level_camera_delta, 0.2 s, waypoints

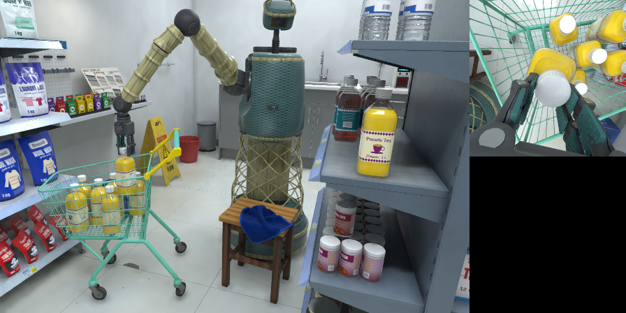R -524 470 1582, 1 100 2, -94 0 34, 40. Base. Camera 1195, 1 29 96, 100 -2 0

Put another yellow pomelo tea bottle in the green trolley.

R501548500498500500490 B500500500
